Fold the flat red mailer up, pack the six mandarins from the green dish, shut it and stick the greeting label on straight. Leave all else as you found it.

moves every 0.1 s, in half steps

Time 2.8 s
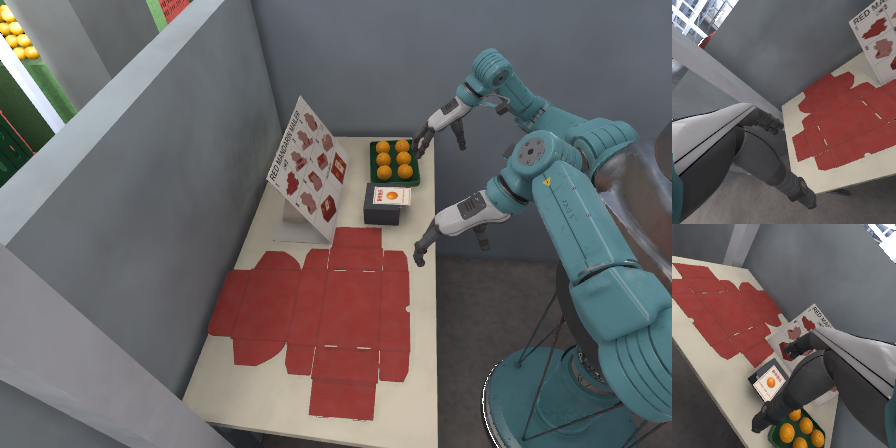C548 R553666457500600500401500488096t515488623i521606624m504606625e623667484 L539644358500600500599500513096t515512623i521394624m504394625e575606289

hold
B504500494
B512500480
B523499463
B533498449
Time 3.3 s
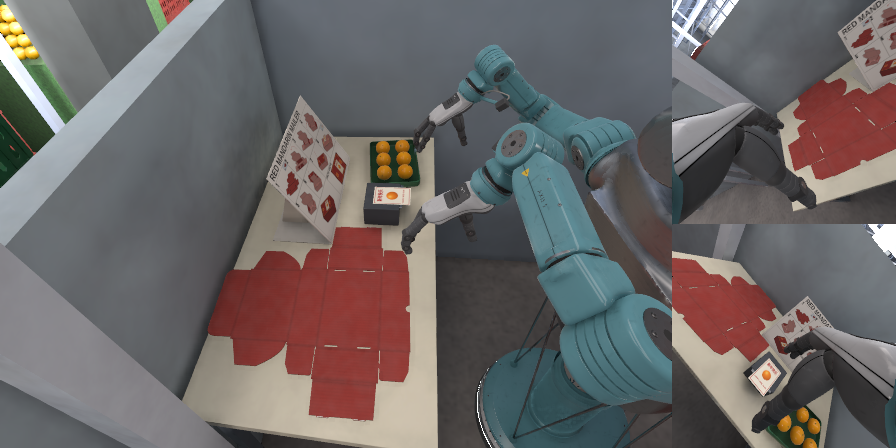C548 R555666464500600500400500496096t515488623i521606624m504606625e626667485 L533644367500600501600500504096t515512623i521394624m504394625e566606293

B538498442
B537498442
B533498448
B524499461
B513500479
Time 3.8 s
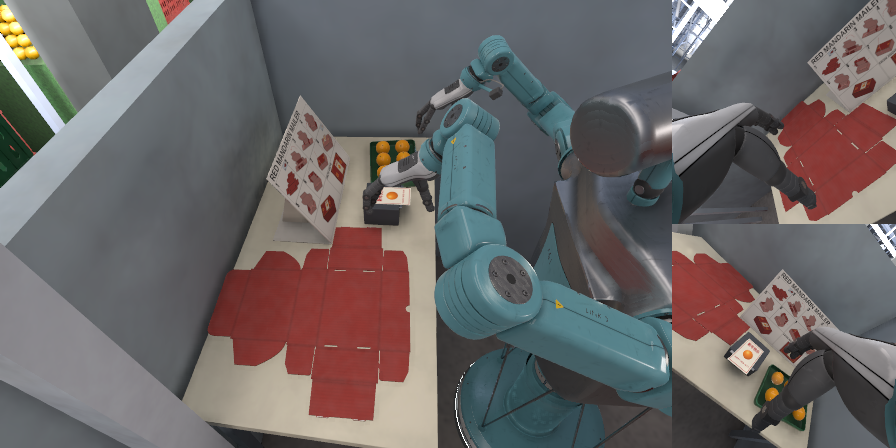C548 R559666481500600499401500515096t515488623i521606624m504606625e634667488 L519645389500600500599500486096t515512623i521394624m504394625e536606312

hold
hold
hold
hold
hold
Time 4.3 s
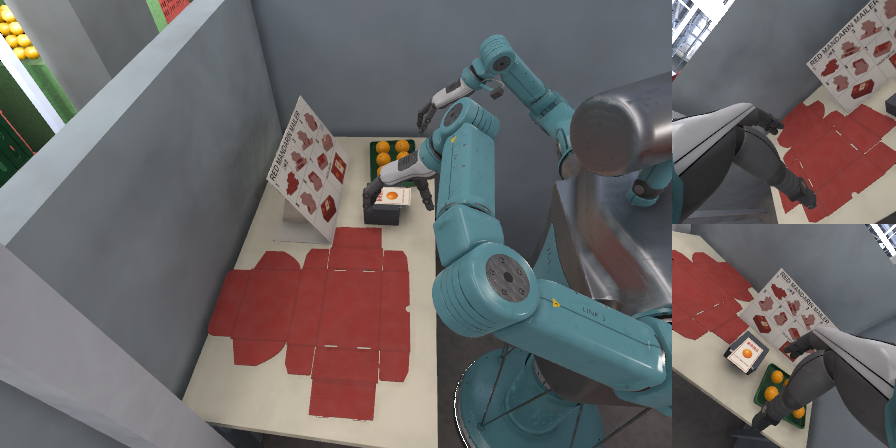C548 R559666480500600500401500515096t515488623i521606624m504606625e634667488 L519644389500600500599500485096t515512623i521394624m504394625e535606313

hold
hold
hold
L497502501501502498500
L496506501504504495500
L494512500506506494500e483530488
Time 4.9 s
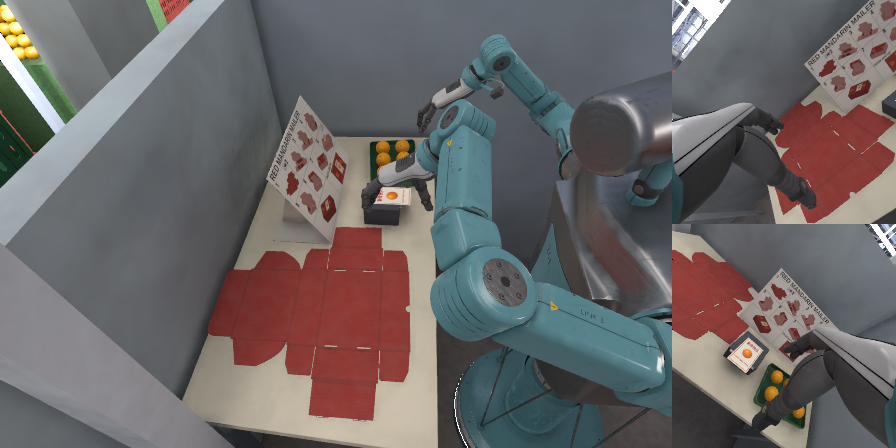C548 R559666480500600500401500515096t515488623i521606624m504606625e634667488 L519645389502600502599498483096t515512623i521394624m504394625e534607312

L489518501510508491500e477544486
L483522500513510488500e476552479
L476526496515512488500e475564474
L472530490517512487500e474580472
L467536486518510485500e478586467
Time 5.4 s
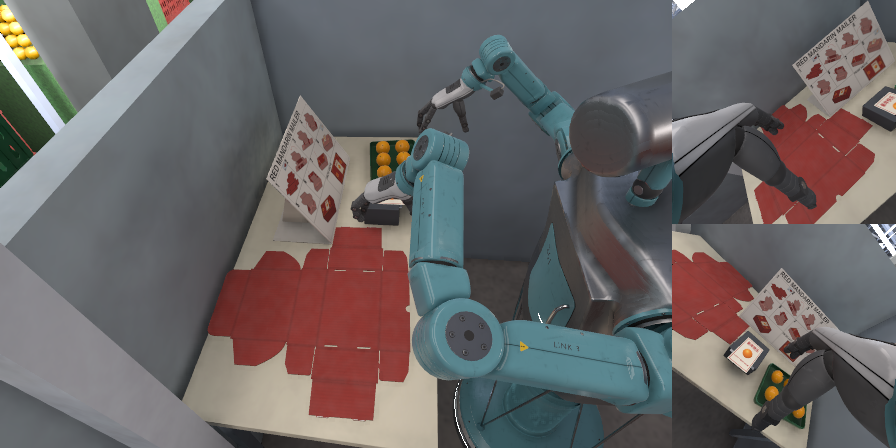C548 R559666480500600500401500515096t515488623i521606624m504606625e634667488 L514651389513598513596491474096t515512623i521394624m504394625e527623306

L459540479519508488500e484590461
L454550469520504490500e490600454
L449558459520502490500e500606451
L446566449518498491500e509608448
L445574439515494494500e520608448
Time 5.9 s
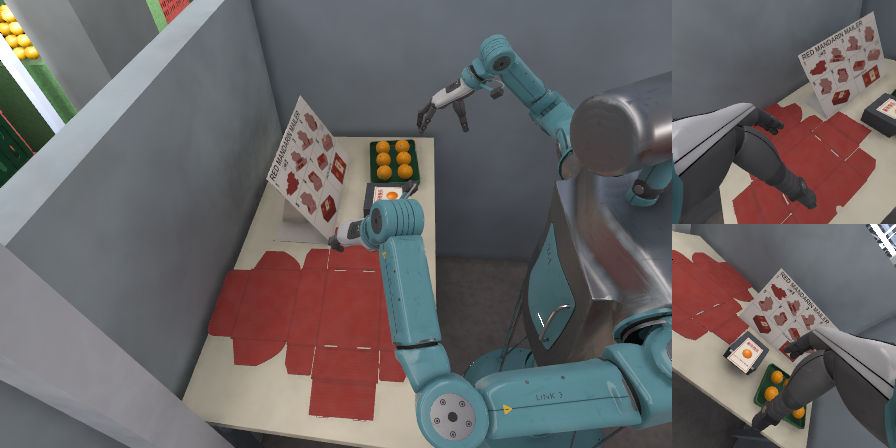C548 R559666480500600500401500515096t515488623i521606624m504606625e634667488 L501665380523593530594486468096t515512623i521394624m504394625e526650293

L446582429512492496500e530604445
L450588419509490499500e539596442
L456592413504488499500e547588444
L464592407500488500500e553578446
L471592405497488503500e556566449
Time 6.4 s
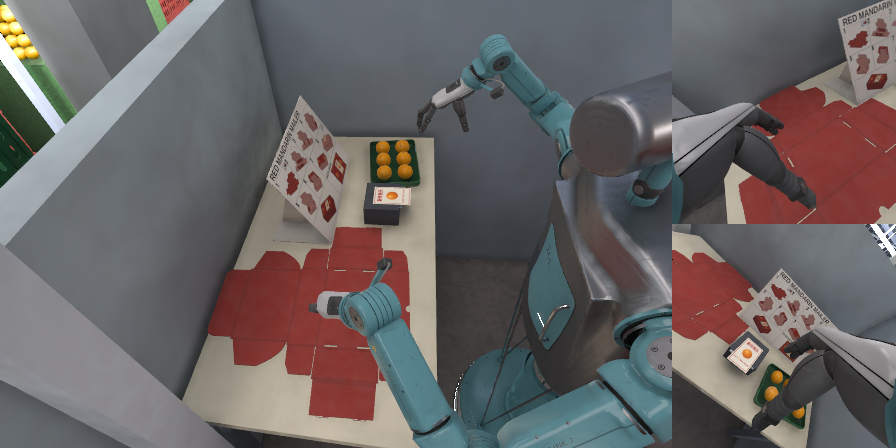C548 R559666480500600500401500515096t515488623i521606624m504606625e634667488 L488691355521590538597487478096t515512623i521394624m504394625e537675278

L480586406492488504500e554556453
L489578409490488503500e550546458
L495568418490490503500e547536463
L498556427490492503500e542526470
L499546441491494501500e534518476
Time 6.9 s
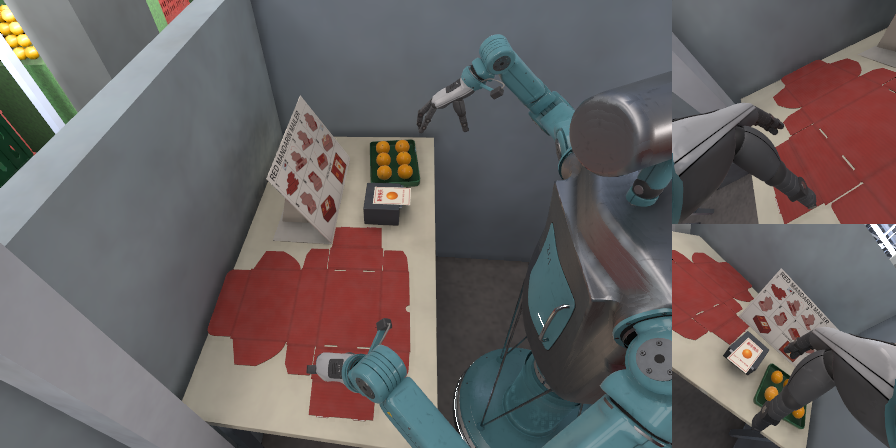C548 R559666480500600500401500515096t515488623i521606624m504606625e634667488 L485710333515593532598488487096t515512623i521394624m504394625e551687267

L502534456492496499500e525514483
L502522471494498500500e517508489
L501510485
hold
hold
hold
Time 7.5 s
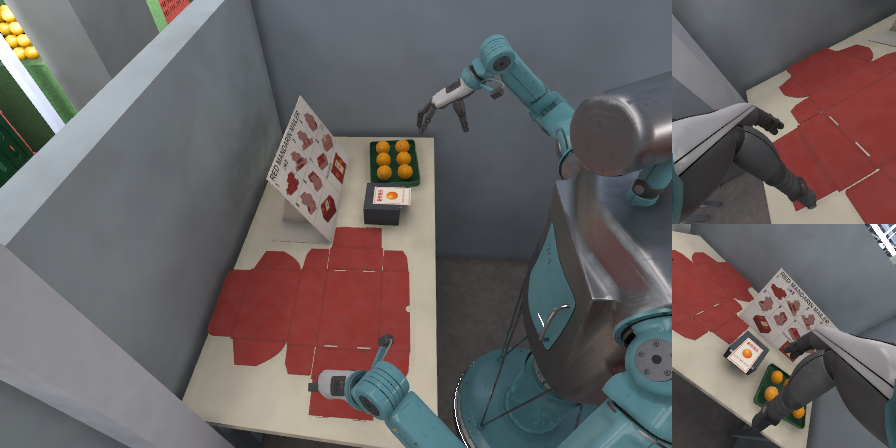C548 R559666480500600500401500515096t515488623i521606624m504606625e634667488 L486714327515594529599488489096t515512623i521394624m504394625e555689264

hold
R497504501498502499500
R492510504496504501500e494510498
R485518507494504500500e489518496
R480526508489506501500e486522493
R474532508487508500500e482526492
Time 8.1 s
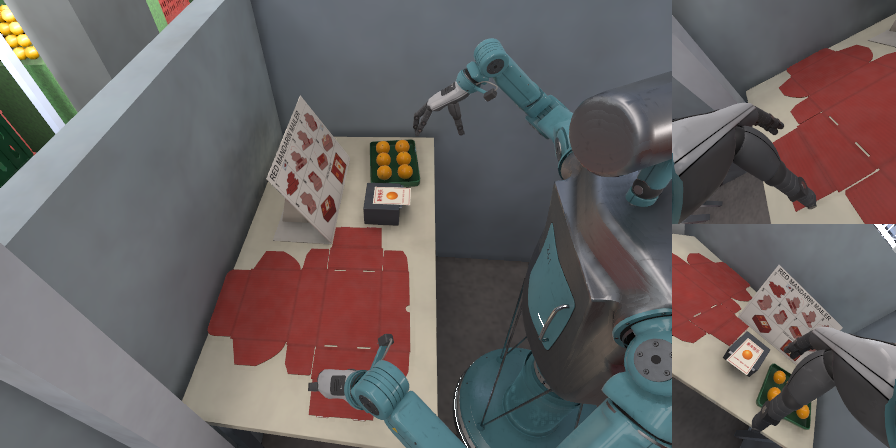C548 R556670481500600494402501518096t515488623i521606624m504606625e632670487 L486714327515594529599488489096t515512623i521394624m504394625e555689264

R466540505485510499500e478530490
R456548504484510499500e469536487
R450556497484510499500e464540483
R444562489484508499500e459542479
R437566480484508497500e450540479
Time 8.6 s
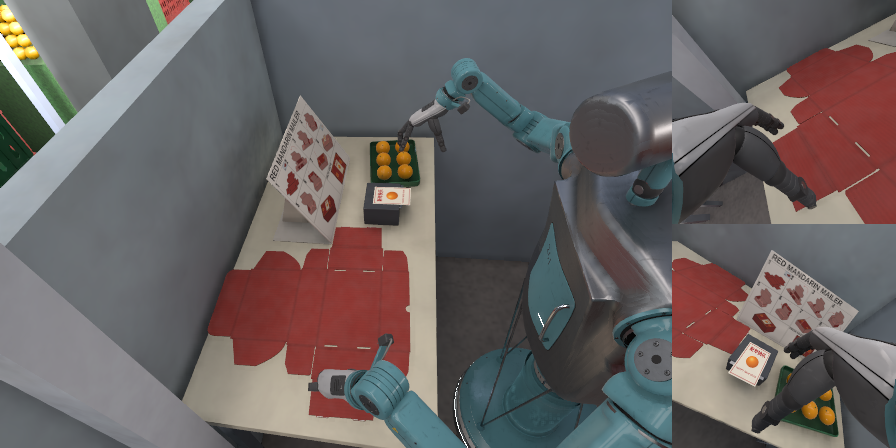C548 R546682481501598481404506526096t515488623i521606624m504606625e624679483 L486714327515594529599488489096t515512623i521394624m504394625e555689264

R428568471485506495500e443538476
R420568457489502494500e435534473
R415564445494498494500e430530471
R415560434496496494500e426524468 L500500500
R416554426500494494500
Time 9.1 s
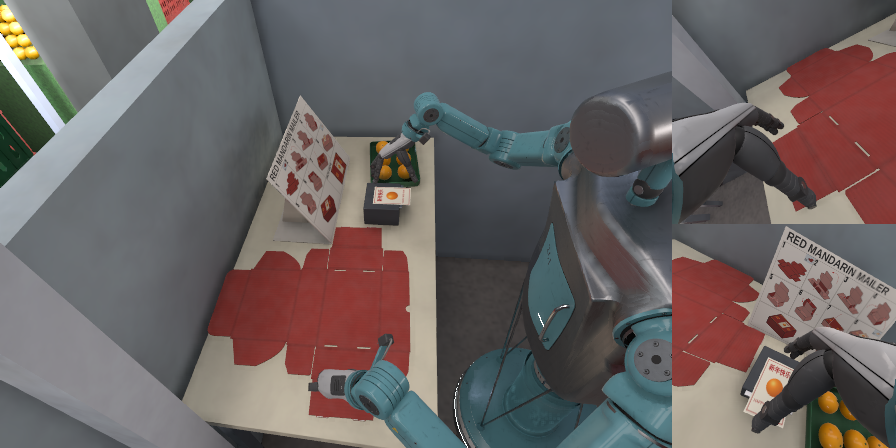C548 R525700470507595470405515526096t515488623i521606624m504606625e605688476 L486714327515594529599488489096t515512623i521394624m504394625e555689265

R417546421506492496500
R420538419510490497500e423504465
R424530419513490498500e426494468
R429522423517490500500e431488468
R438514428519488500500e435484469
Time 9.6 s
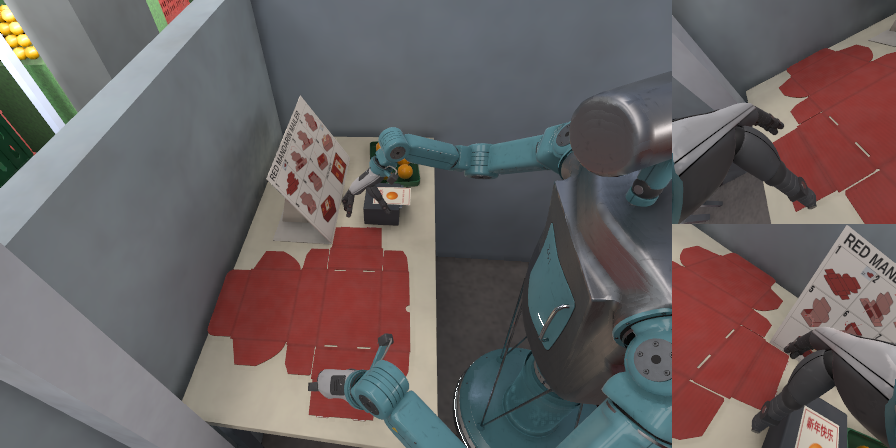C548 R502711447515597481404518519096t515488623i521606624m504606625e584687467 L486714327515594529599488489096t515512623i521394624m504394625e555689265

R446508435520488503500e442482471
R453504446520490505500e452482473
R459500454520492505500e458482475
R466498463517492506500e465482479
R474496472515492505500e474486485
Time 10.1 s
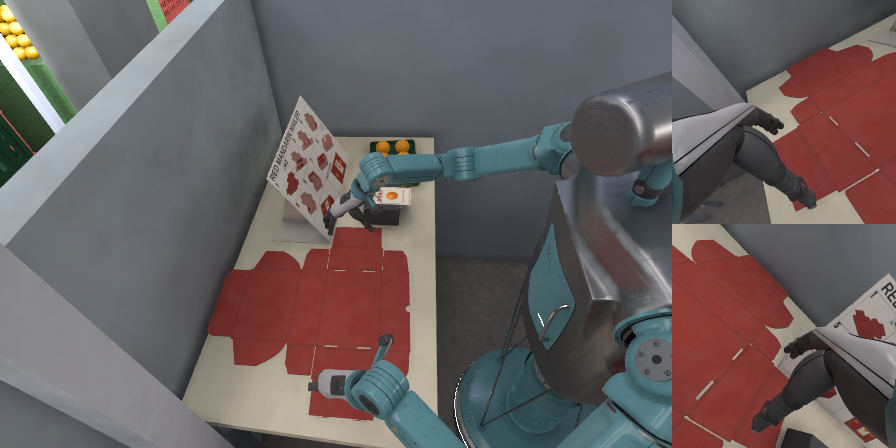C548 R491712434513599498402514513096t515488623i521606624m504606625e571682459 L486714327515594529599488489096t515512623i521394624m504394625e555689265

R481496481511496504500e481488489
R489498488506498502500
hold
R500500500
R500500500
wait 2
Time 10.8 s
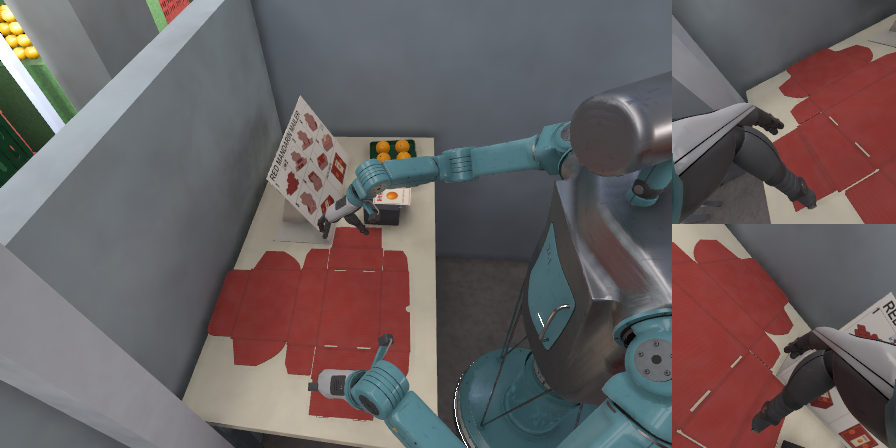C548 R487712431511599506401511511096t515488623i521606624m504606625e568681458 L486714327515594529599488489096t515512623i521394624m504394625e555689265

E510500
E534500
E566500
E598500
E622500
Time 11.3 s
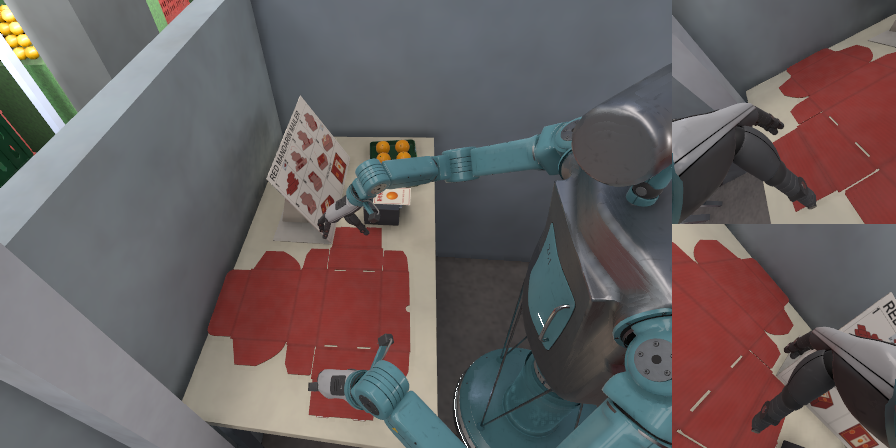C548 R487712431511599506401511511096t515488623i521606624m504606625e568681458 L486714327515594529599488489096t515512623i521394624m504394625e555689264

E636500
E638500
E627500
E605500
E572500
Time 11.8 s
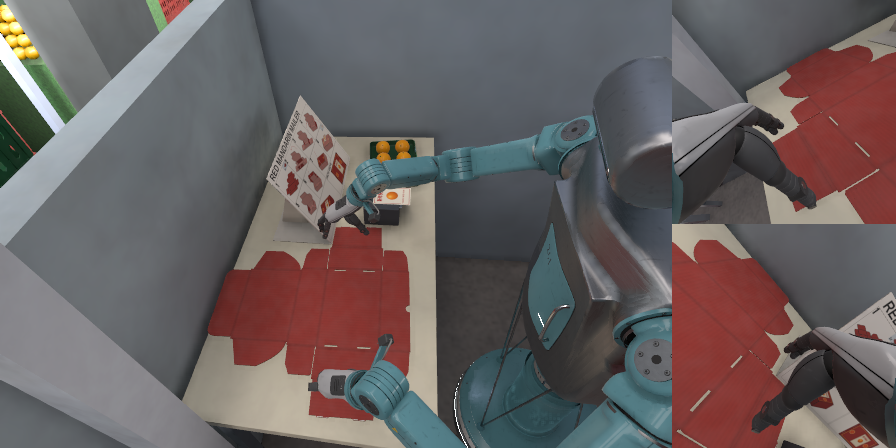C548 R487712431511599506401511511096t515488623i521606624m504606625e568681458 L486714327515594529599488489096t515512623i521394624m504394625e555689264

hold
hold
hold
hold
hold
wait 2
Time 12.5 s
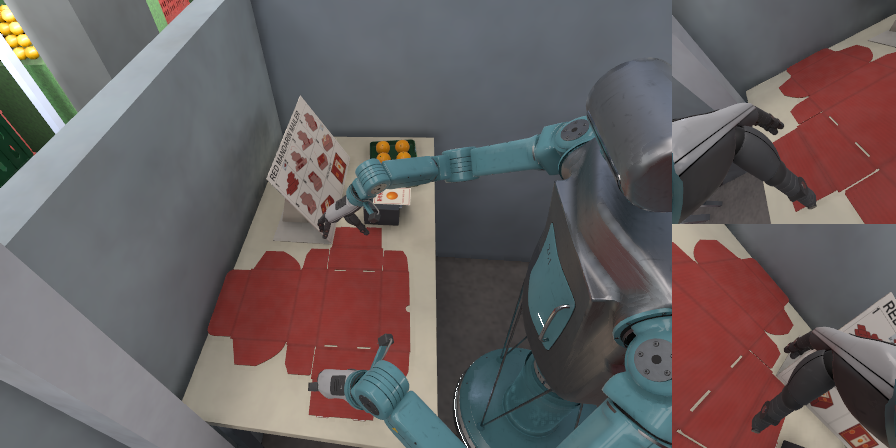C548 R487712431511599506401511511096t515488623i521606624m504606625e568681458 L486714327515594529599488489096t515512623i521394624m504394625e555689265

R458526504
R418552508 L494504501
R406560508 L466530503
R412554509 L438556507
R438550507 L437566510
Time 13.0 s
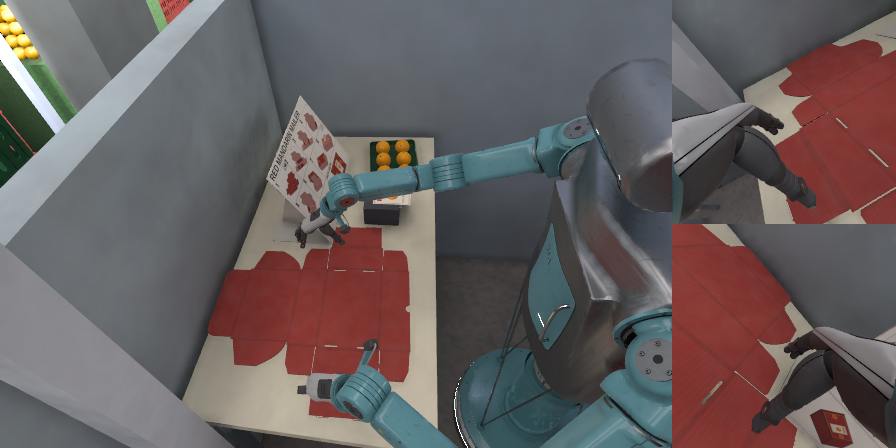C548 R467725433512599505401512511096t515488623i521606624m504606625e558676445 L477722328516594529599487489096t515512623i521394624m504394625e552689269

R470546502503498504500 L450562505
R492544499 L472556502
R500544500500500502500 L492550501
R510532499 L512536498
R522514497 L530516496
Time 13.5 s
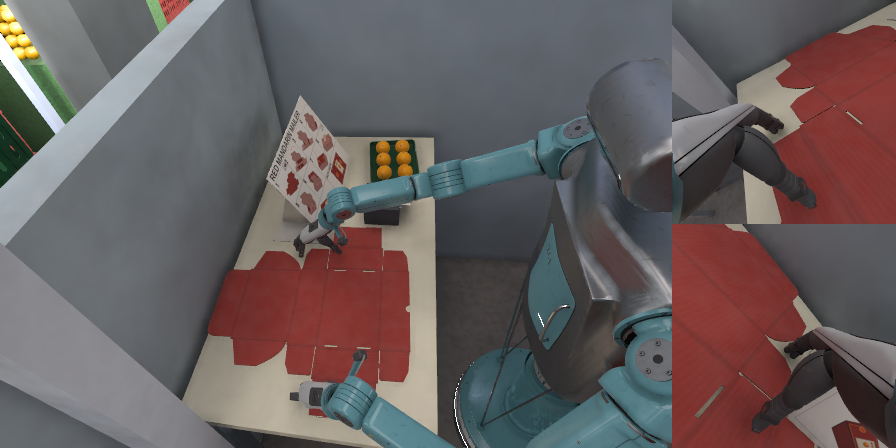C548 R466734433511599506401510511096t515488623i521606624m504607625e556677439 L472733329514594530599489489096t515512623i521394624m505392625e552692274

R539504492 L547512491
R554504486 L556510483m499505502
R564502480500502498500e547536543 L561510477499502496500m498506502
R567502478m500498500e544530538 L563510474m498508502
R569502477500502498500e545528532 L567508474499502494500m497509502
